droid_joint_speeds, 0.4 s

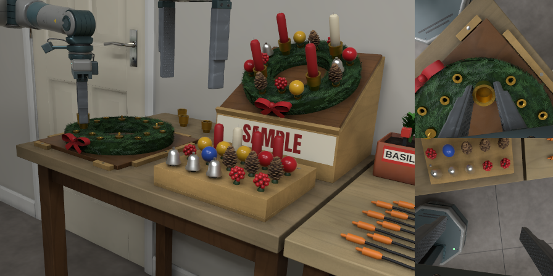R joints -19 124 26 120 -60 76 -140, 456 -393 269, 0 0 -100, 0 -100 0, 128. L joints 91 42 -95 123 -93 85 63, 498 176 78, 0 0 -100, 31 95 0, 35. Torso joints 618. Base. Camera 37 -976 358, 60 76 -26, 79 -61 4

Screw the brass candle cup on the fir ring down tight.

[0.01, 0.00, 0.00, -0.01, 0.01, 0.01, -0.01, 0.00, 0.03, 0.00, -0.02, -0.01, 0.03, -0.02, -2.03, 0.81, -0.006, 0.000, 0.000, 0.000]
